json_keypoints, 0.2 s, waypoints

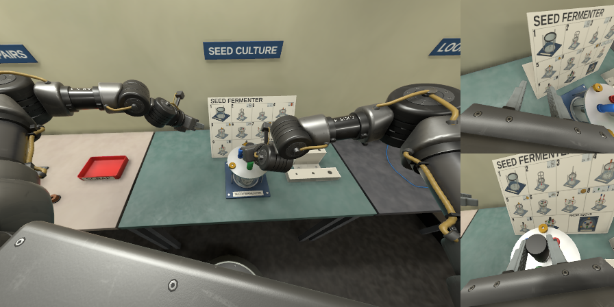R 549 21 231, 71 35 -61, 45 -89 0, 37. L 629 270 246, 66 -25 -70, -35 -94 0, 43. Base. Camera 122 15 687, 63 13 -76, 20 -98 0
{"right": {"points": [464.1, -20.9, 304.6, 536.3, 46.9, 231.1, 561.7, -3.9, 231.1]}, "left": {"points": [549.0, 300.0, 330.8, 617.8, 240.9, 246.3, 639.8, 299.4, 246.3]}, "base": [0.0, 0.0, 0.000]}

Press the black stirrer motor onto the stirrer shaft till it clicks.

{"right": {"points": [465.9, -21.1, 303.3, 543.9, 30.4, 227.2, 552.9, 12.5, 227.1]}, "left": {"points": [551.7, 300.2, 330.2, 620.3, 241.0, 245.5, 642.2, 299.6, 245.5]}}
